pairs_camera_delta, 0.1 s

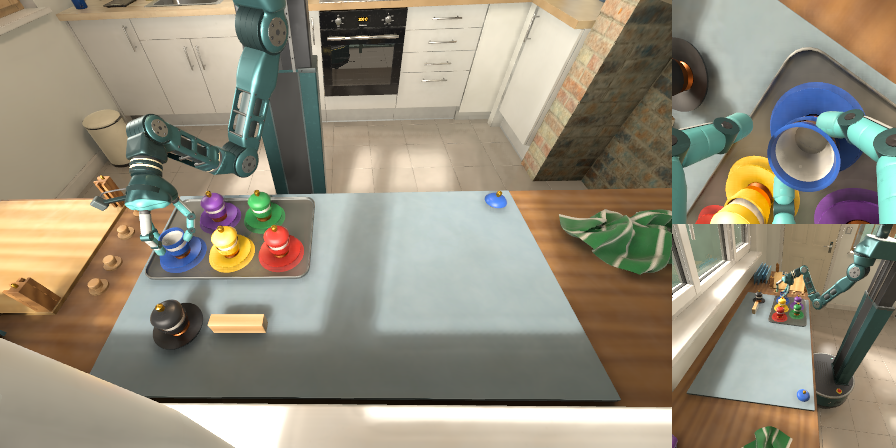R -389 38 696, 6 88 47, -4 -46 88, 59, tips 0 -37 152, 33 19 153, -33 19 153. Base. Camera 628, -4 -66 -75

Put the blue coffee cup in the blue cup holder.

position x=+1 y=+2 z=+1 rotation rx=+0.0 ry=+0.0 rz=+0.0 grip=-2 thumb thumb_x=+0 thumb_y=-9 thumb_z=+0 index index_x=-1 index_y=-1 index_z=-2 middle middle_x=+1 middle_y=-1 middle_z=-2 | base forward=+0 left=+0 turn_left=+0.0
